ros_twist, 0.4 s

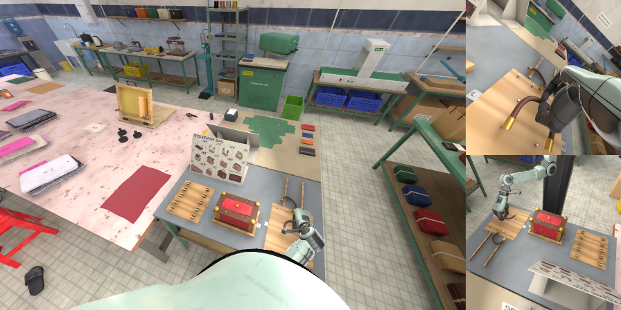R 546 -153 61, 12 1 -99, 99 6 12, 0, tips 22 41 129, 25 66 131, 8 54 76, -14 51 67. Base. Head 23 46. Camera 104 32 940, 64 27 -72, 39 -92 0

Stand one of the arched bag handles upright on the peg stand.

twist: {linear: {x: -0.053, y: -0.001, z: 0.022}, angular: {x: 0.05, y: -0.51, z: 0.00}}
gripper: {position: 0.000}
thumb: {thumb_x: 0.000, thumb_y: 0.000, thumb_z: 0.000}
index: {index_x: 0.000, index_y: 0.000, index_z: 0.000}
middle: {middle_x: 0.000, middle_y: 0.000, middle_z: 0.000}
ring: {ring_x: 0.000, ring_y: 0.000, ring_z: 0.000}
cmd_vel: {linear: {x: 0.000, y: 0.000}, angular: {z: 0.000}}
head: {pan: 0.00, tilt: 0.00}
